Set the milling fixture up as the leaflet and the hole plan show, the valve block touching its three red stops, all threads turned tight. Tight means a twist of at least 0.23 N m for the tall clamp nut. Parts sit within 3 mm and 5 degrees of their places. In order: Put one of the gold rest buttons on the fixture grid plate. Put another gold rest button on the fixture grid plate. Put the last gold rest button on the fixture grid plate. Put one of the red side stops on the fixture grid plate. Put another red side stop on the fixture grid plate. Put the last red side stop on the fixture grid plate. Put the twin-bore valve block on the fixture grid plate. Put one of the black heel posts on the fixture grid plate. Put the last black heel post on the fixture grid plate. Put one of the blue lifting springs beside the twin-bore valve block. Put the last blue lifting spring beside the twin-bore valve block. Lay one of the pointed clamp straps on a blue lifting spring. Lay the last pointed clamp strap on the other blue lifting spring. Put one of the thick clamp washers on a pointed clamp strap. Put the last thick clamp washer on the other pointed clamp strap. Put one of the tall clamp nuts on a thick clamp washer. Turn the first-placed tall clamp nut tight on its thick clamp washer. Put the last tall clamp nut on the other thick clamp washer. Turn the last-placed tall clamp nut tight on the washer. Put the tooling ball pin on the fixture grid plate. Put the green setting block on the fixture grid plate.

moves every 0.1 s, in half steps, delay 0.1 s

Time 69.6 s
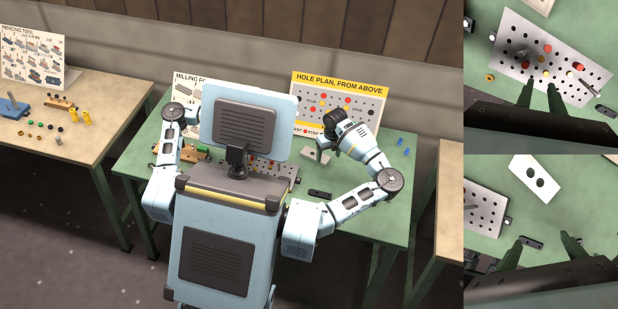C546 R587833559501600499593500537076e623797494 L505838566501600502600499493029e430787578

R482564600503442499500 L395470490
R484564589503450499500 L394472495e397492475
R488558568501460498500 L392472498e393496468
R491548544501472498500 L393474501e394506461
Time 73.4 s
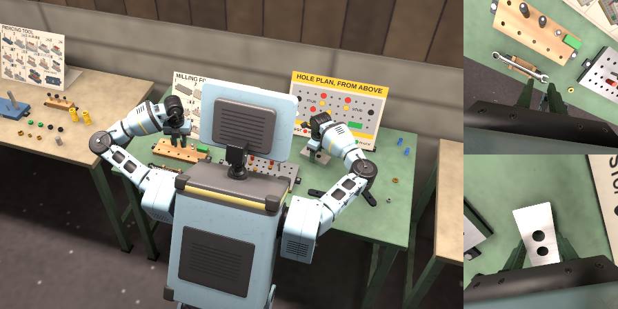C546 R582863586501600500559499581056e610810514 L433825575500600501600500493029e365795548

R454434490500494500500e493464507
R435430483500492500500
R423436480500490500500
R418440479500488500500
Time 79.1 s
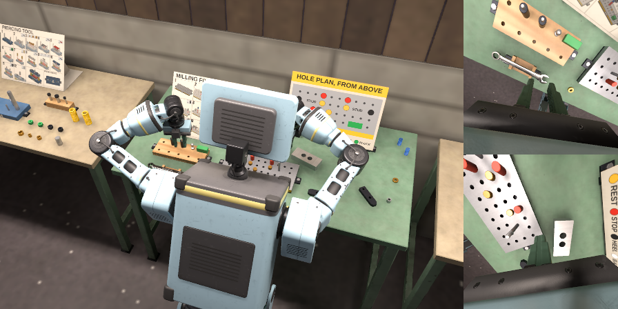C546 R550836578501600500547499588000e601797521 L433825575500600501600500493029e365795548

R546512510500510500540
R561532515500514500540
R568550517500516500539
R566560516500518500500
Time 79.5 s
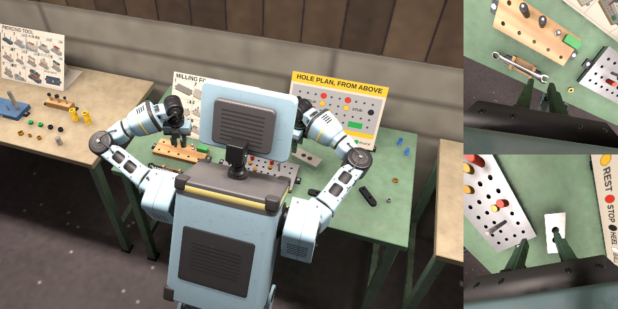C546 R561841580501600500553500585058e604799519 L433825575500600501600500493029e365795548

R555560514500516500500
R539552510500512500500
R523536505500508500500
hold
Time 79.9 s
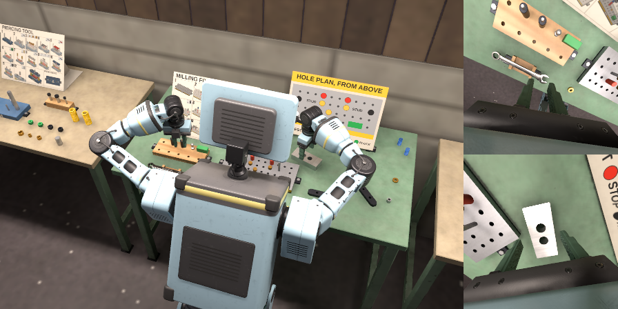C546 R571853583501600499562500578075e608806516 L433825575500600501600500493029e365795548

R502502501
hold
hold
R500514500e500500500
R498528499e501506498
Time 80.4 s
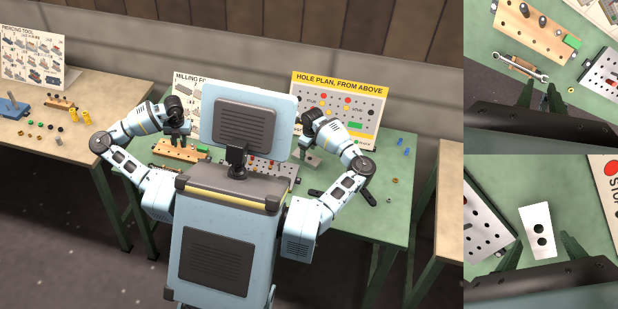C546 R572854583501600500563500578075e608807515 L433825575500600501600500493029e365795548

R500542500e501516498
R501548498
R500536500
R500518500
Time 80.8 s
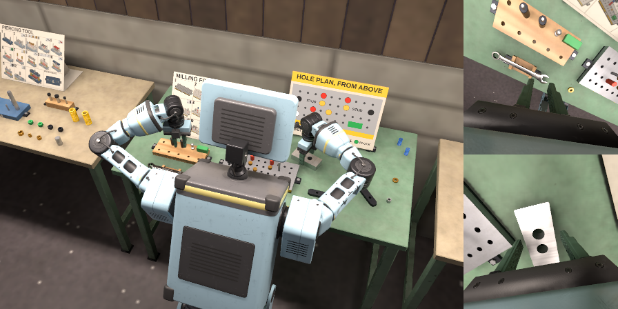C546 R572862583501600500563500578075e608810515 L433826575500600501600500493029e365795548

hold
R500502500
R500500500500500500460
R500500500500500500460
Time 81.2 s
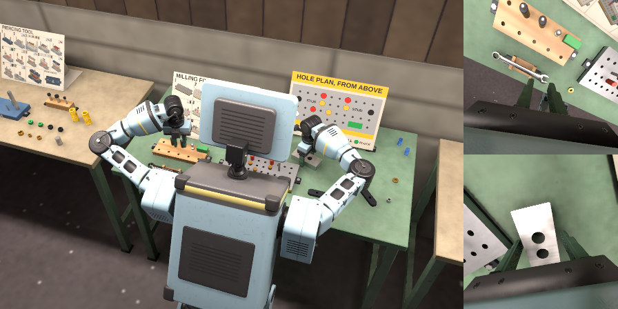C546 R572864583501600500563500578075e608811515 L433825575500600501600500493029e365795548

R500500500500500500460
R500500500500500500460
R500500500500500500490
R500500500500500500490
R500500500500500500490
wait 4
R500492500
R500482500
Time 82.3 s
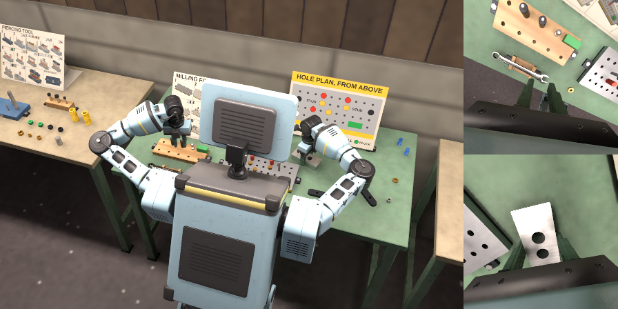C546 R572864583501600500563500578056e608811515 L433825575500600501600500493029e365795548

R500466500
R500454500
R497440501
R497434501
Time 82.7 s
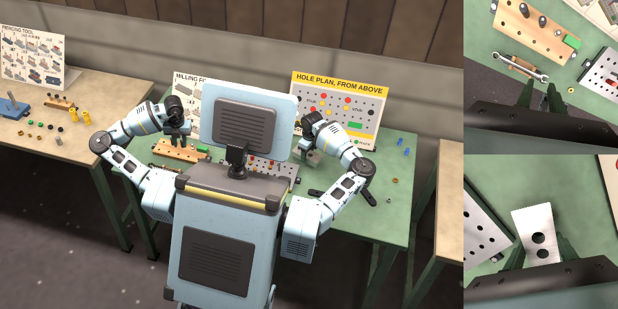C546 R572857583501600500563500578056e609809515 L433825575500600501600500493029e365795548

R500440500
R500450500e496472502
R500470500e497480501
Re499490502
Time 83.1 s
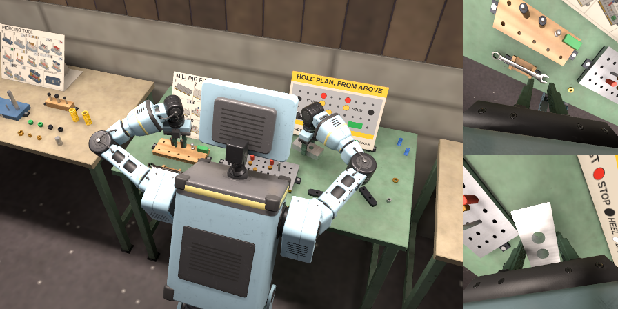C546 R572846583501600500563500578056e608803516 L433825575500600501600500493029e365795548

hold
hold
R500492500
hold
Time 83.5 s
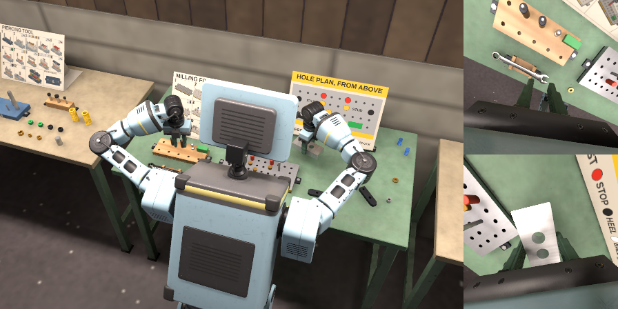C546 R572846583501600500563500578056e608802516 L433825575500600501600500493029e365795548

R492488497500498500500
R477470495500496500500
R453458489500492500500
R429458481500488500500
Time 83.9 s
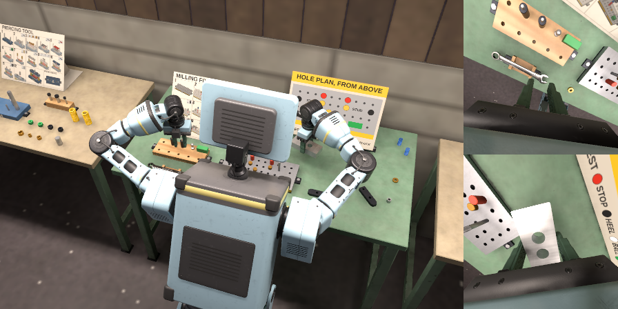C546 R569842582501600500561500579056e607801516 L433825575500600501600500493029e365795548

R412464478500484500500
R405468478500482500500
R402476476498482499500e461480528
R400484475500482500500e459480528
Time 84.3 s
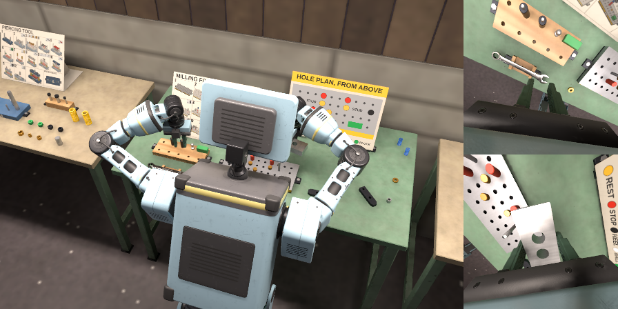C546 R550835578501600500551500586056e601798521 L433825575500600501600500493029e365795548

R400490475500482500500e457470527
R400498475500484500500e451472526
R411504477500486500500e453486525
R427518480500488500500e460502522
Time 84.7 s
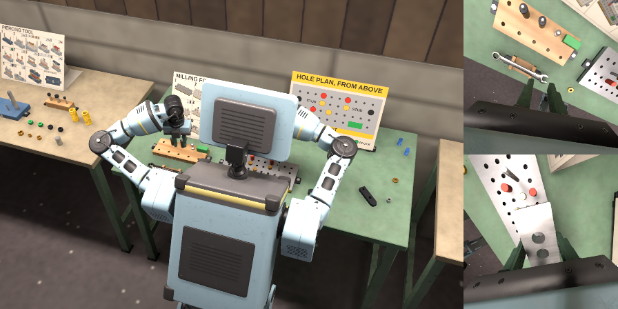C546 R528834572501600500540499592056e591792527 L433825575500600501600500493029e365795548

R449528487499490502500
R469540492499492502500
R486548496
R496550500
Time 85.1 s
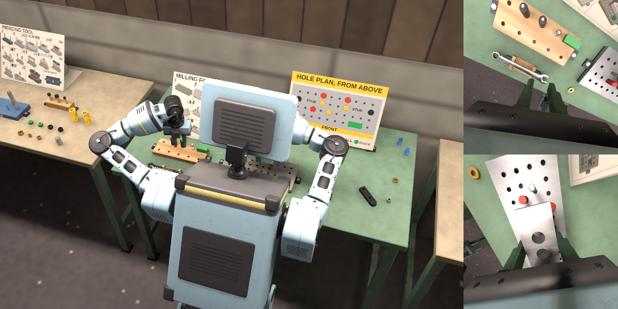C546 R518841570501600500534500594056e585795531 L433825575500600501600500493029e365795548

R500540500
R501518498
hold
hold
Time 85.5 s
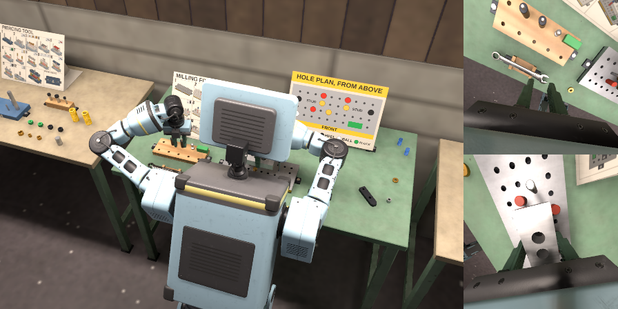C546 R518849570501600500534500594056e585800531 L433825575500600501600500493029e365795548

hold
R499500502
R499506502
R499512502
R500516500
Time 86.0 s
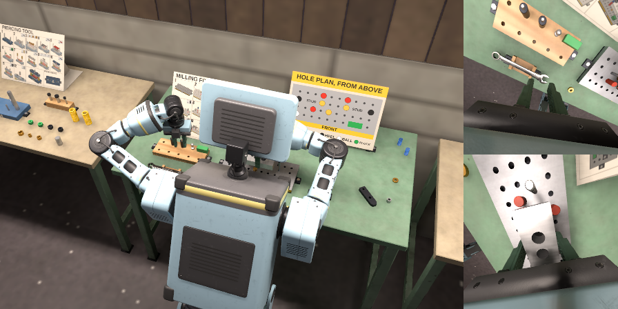C546 R518850570501600500534500594056e585800532 L433825575500600501600500493029e365795548

R500518500
R501518498
R500512500
R500508500
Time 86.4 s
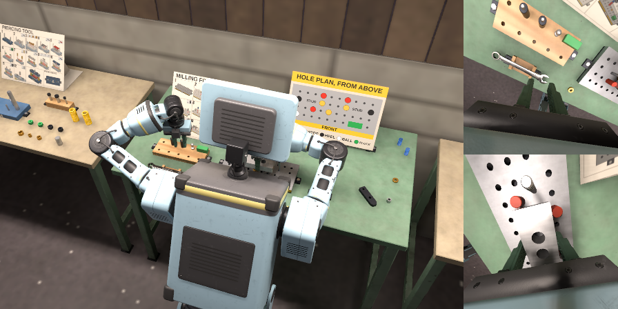C546 R518854570501600500534500594056e585803532 L433825575500600501600500493029e365795548

R499502502
R498498503
R498498503e493492503
R498498503
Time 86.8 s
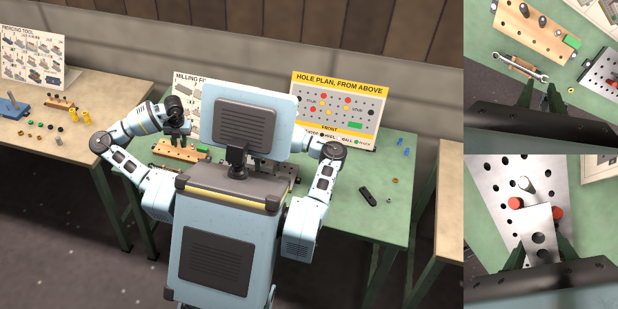C546 R518855570501600500534500594056e585803532 L433825575500600501600500493029e365795548

hold
hold
hold
R500500500501500498516
hold
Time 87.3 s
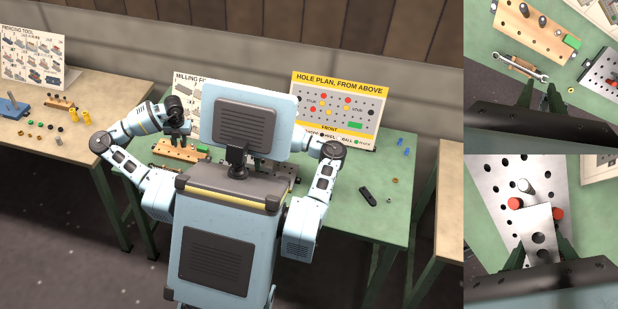C546 R518855571500600500534500594056e585803532 L433825575500600501600500493029e365795548

hold
hold
R500488500 L499496509500500500504
R500462500 L498488522
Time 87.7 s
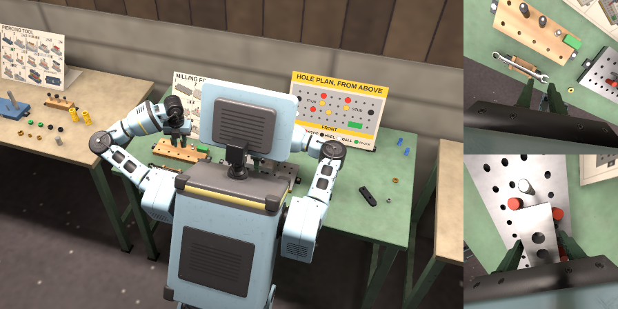C546 R518855571501600500534499594072e584802532 L433825575500600501600500493029e365795548

R504444498 L495492542
R510442492 L492506561
R525446483 L492524576
R547448471e542472475 L494536581
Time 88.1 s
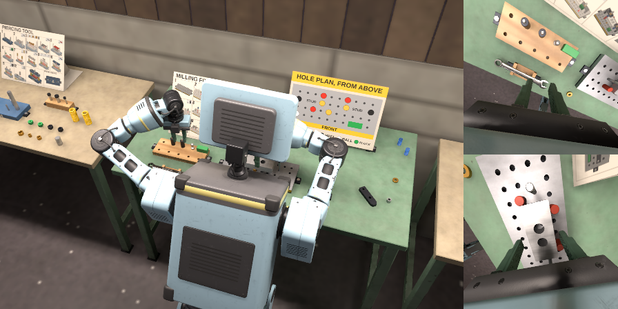C546 R519845570501600501534499594072e585798531 L431825583500600500600500493033e367795550

R563452460e560472462 L492546580
R574456450e568478453 L491552575
R581462447e573486444 L492552561
R584468446e571494441 L495550542
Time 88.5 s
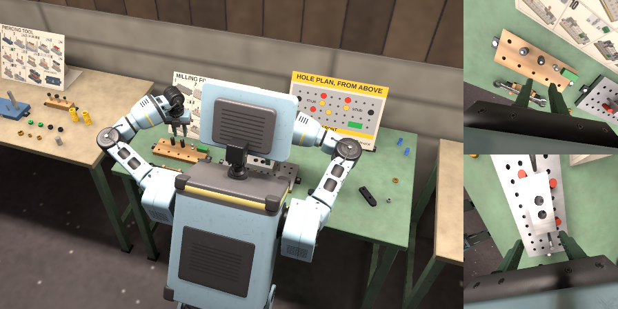C546 R531835562501600501534499594072e597792524 L430834600500600500600500493033e371798555

R585472445e571498433 L498536522
R586474443e569480421 L499516509
R586480443e563476415
R585480445e558484411
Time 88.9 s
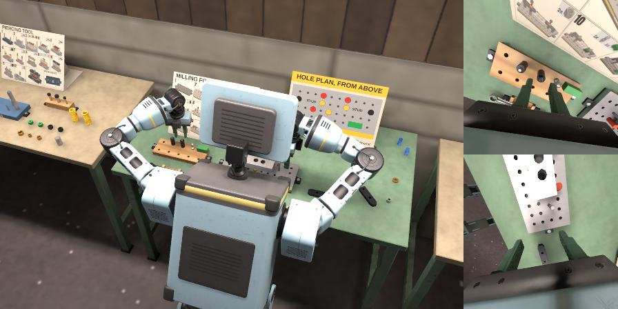C546 R549828550501600501534499594072e612790509 L429841606500600500600500493033e372800556

R586484446
R587484444
R587486444498500499500
R586492443
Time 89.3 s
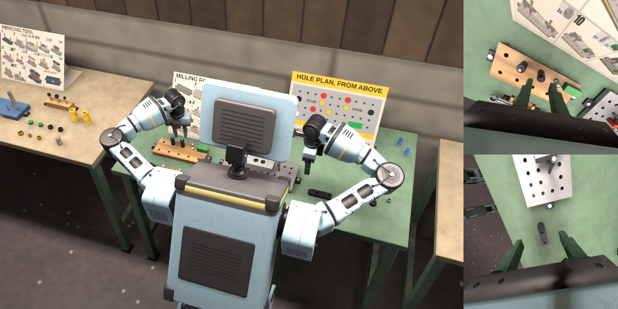C546 R568824538501600501534499594072e624790489 L429841606500600500600500493033e372800556

R585496445
R584500446
R574506454
R556516464
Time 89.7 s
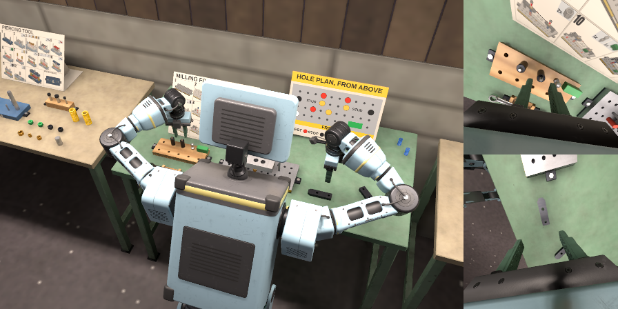C546 R586823526501600500534500594072e631794469 L429841606500600501600500493033e372800556

R534518479
R514510492
hold
hold
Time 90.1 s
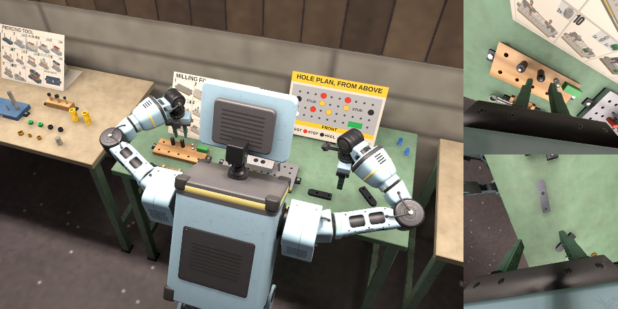C546 R595826521501600500534500594072e632798459 L429841606500600501600500493033e372800556

hold
L502514501
L502526501
L500534500
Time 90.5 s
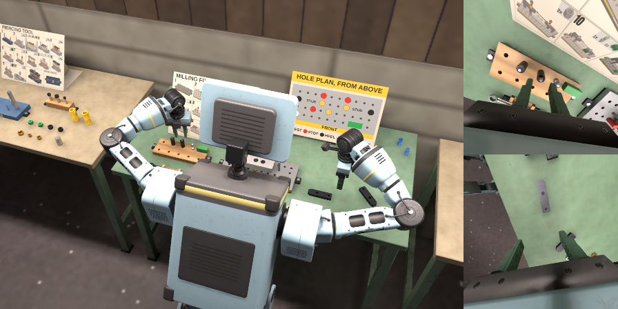C546 R595826521501600500534500594072e632798460 L429842606500600501600500493033e372800556

L500532500502498501500
L500532500
L500530500500500500500
L500524500
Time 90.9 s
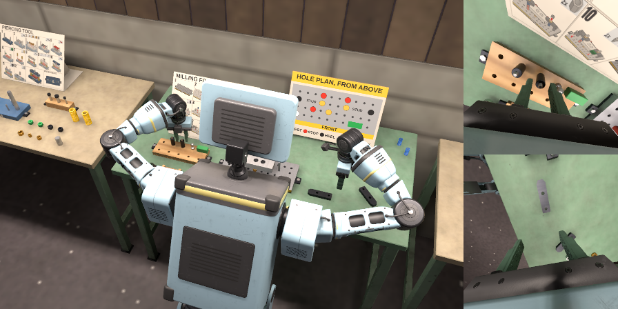C546 R595826521501600500534500594072e632798460 L429849606500600501600500494033e372803556

L500514500
L500506500
hold
L500500500500500500467
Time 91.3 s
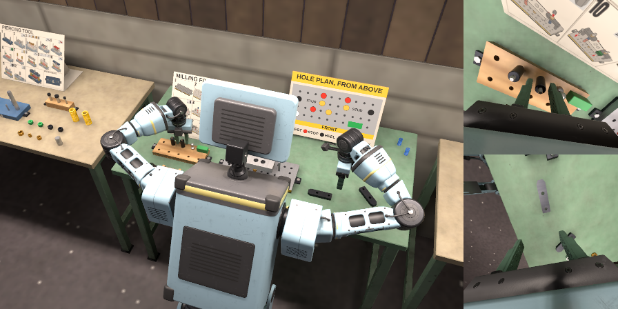C546 R595826521501600500534500594072e632798460 L429852606500600501600500493033e372804556

hold
hold
hold
hold
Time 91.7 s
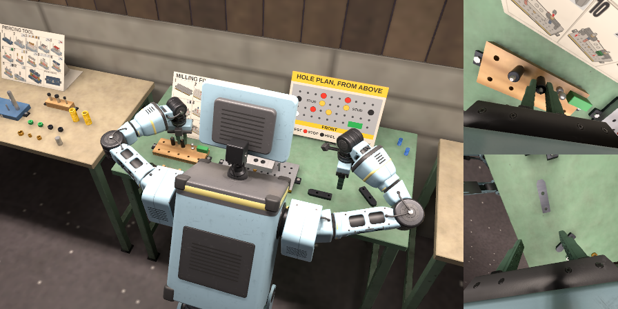C546 R595826521501600500534500594072e632798460 L429853606500600501600500493019e372804556

hold
L500472500e500484500
L503444499
L513428494
L525432490
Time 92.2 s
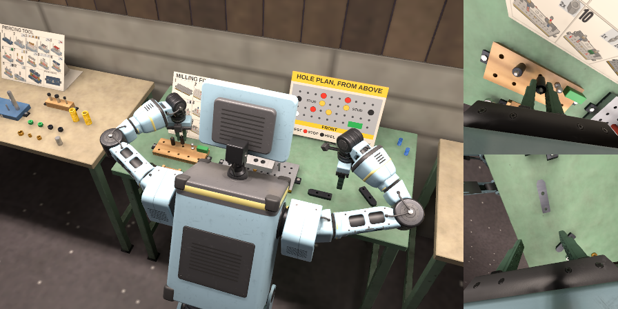C546 R595826521501600500534500594072e632797460 L430845606500600501600500493019e372801556

L544440483
L562452477
L581468469
L596482461e553478536
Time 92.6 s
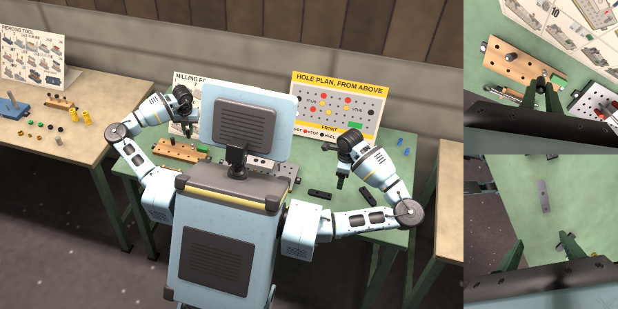C546 R595826521501600500534500594072e632797460 L440833602500600501600500493019e377797560

L601498460e559482537
L604508459e562490537
L604520459e571496538
Re499494497 L598528460e571498533
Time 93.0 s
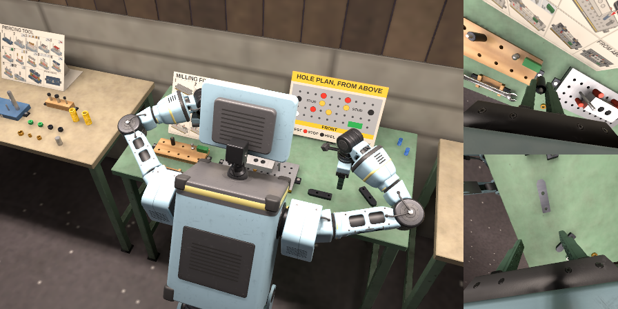C546 R595826521501600499534500594072e632797460 L462833594499600501600501493019e390794568

L596536461
L589542464
L566546473
L544544483
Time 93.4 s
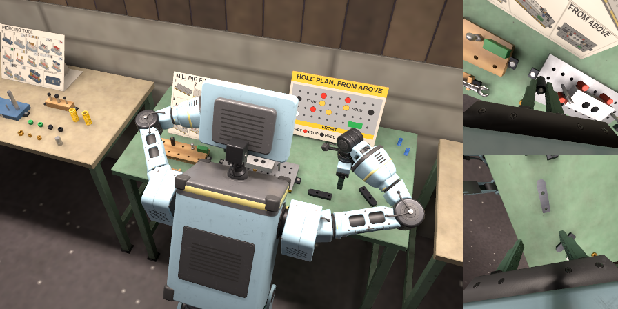C546 R595826521501600499534500594072e632797459 L482842586499600501600501493019e405795575

L521528492
hold
hold
hold
hold
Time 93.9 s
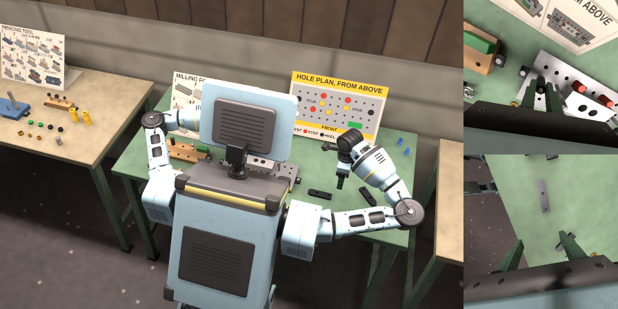C546 R595826521501600500534500594072e632797459 L486846585500600501600500493019e410797577

L498504496
L497510493500502500500
L498514496
L500516500
L500516500
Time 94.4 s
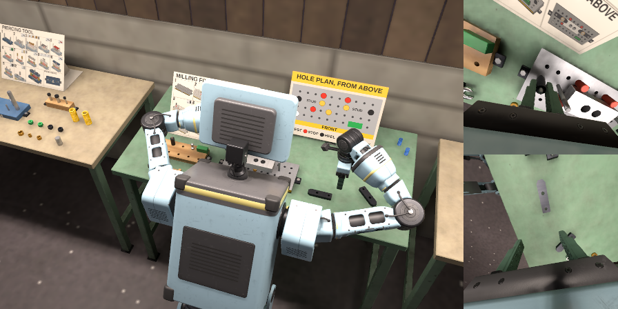C546 R595826521501600500534500594072e632797459 L486848584500600501600500492019e410798577

L500516500
L500514500
L500510500
L498506499
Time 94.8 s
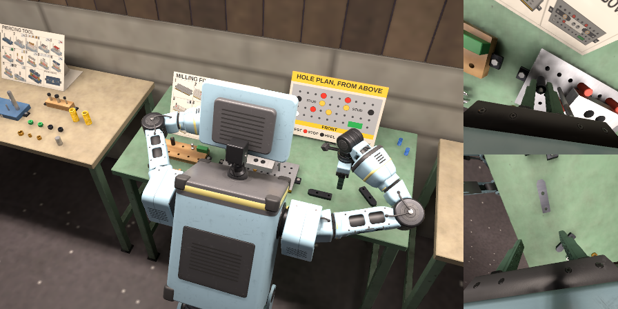C546 R595826521501600500534500594072e632797459 L486852584500600501600500492019e410800577

hold
R500500500
hold
L500500500500500500500
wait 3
L500500500500500500511
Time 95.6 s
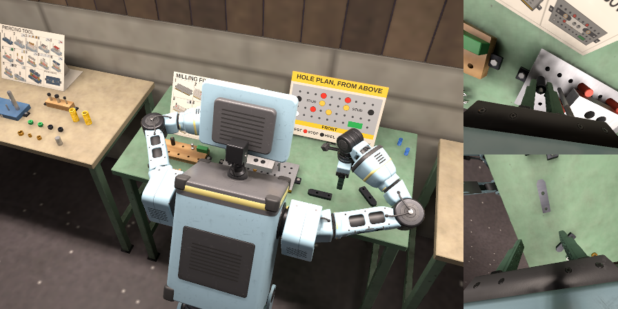C546 R595826521501600500534500594072e632797459 L486852584500600501600500493019e410800577

hold
hold
hold
L500498500
L500482500499500502500
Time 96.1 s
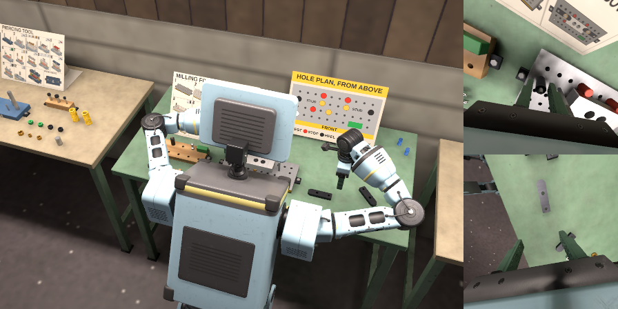C546 R595826521501600500534500594072e632797459 L486852584500600501600500493030e410800577

L500460500
L493450503
L482456505500500500503
L458462518
